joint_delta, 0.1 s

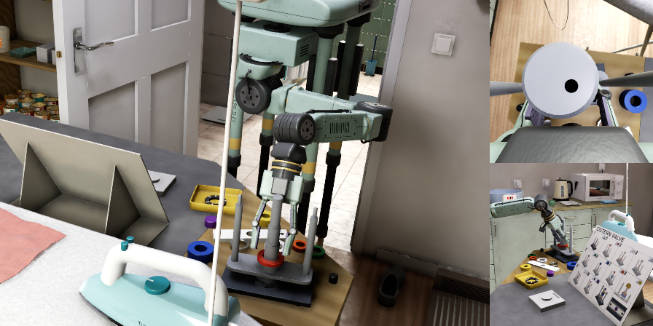R joints -88 92 79 104 -78 -74 -32, 747 325 102, 51 14 -85, 25 -97 0, 56. Torso joints 585. Camera 1670 732 760, -80 -42 -43, -50 86 8

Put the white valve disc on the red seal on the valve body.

R479496492525491497513500
